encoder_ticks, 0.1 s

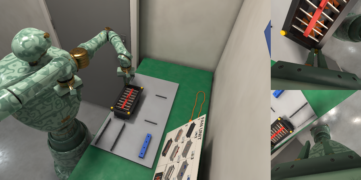R joints 132 9 -86 108 -91 107 -111, 311 28 293, 1 1 -100, -4 -100 -1, 40. L joints 96 110 -92 139 -126 104 -55, 264 433 100, 1 0 -100, -78 -63 -1, 12. Torso joints 294. Camera 887 -198 918, -46 53 -71, 76 65 -1
3546,2147,1074,3280,1016,3261,786,40,3144,3300,1007,3624,619,3236,1420,12,294

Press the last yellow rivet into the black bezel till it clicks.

3548,2143,1073,3273,1016,3263,781,40,3137,3295,981,3619,613,3210,1433,0,293
